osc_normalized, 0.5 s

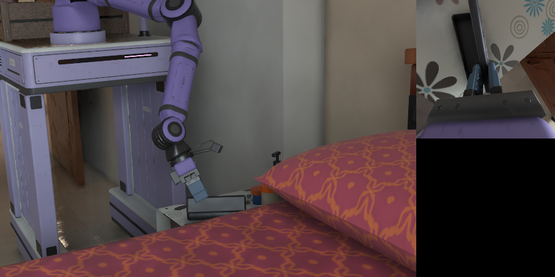R 945 20 71, 45 25 -86, 83 -47 30, 14. Camera 2256 -658 584, -86 46 -23, 48 88 -3

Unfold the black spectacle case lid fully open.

[0.194, -0.069, -0.012, 0.190, 0.423, 0.253, 0.80]
